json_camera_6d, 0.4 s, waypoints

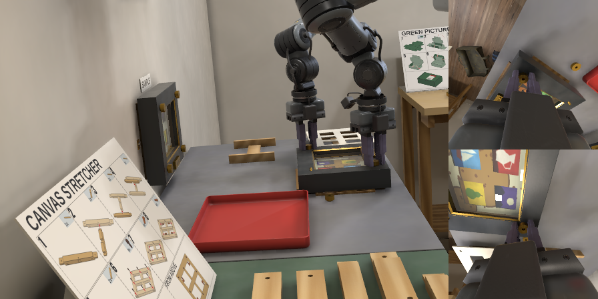R 229 -13 1802, 10 97 22, -97 14 -19, 21. L 359 25 1570, 9 97 22, -94 16 -29, 21. Base. Camera 1349, -10 -97 -22
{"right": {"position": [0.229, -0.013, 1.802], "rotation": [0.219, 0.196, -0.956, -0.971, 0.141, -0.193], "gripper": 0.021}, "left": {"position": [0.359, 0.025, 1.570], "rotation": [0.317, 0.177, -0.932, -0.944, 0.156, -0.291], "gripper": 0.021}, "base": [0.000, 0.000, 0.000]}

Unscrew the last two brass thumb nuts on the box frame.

{"right": {"position": [0.229, -0.014, 1.802], "rotation": [0.916, 0.002, -0.401, -0.390, 0.239, -0.889], "gripper": 0.000}, "left": {"position": [0.359, 0.024, 1.570], "rotation": [0.949, -0.021, -0.316, -0.302, 0.236, -0.923], "gripper": 0.000}, "base": [0.000, 0.000, 0.000]}
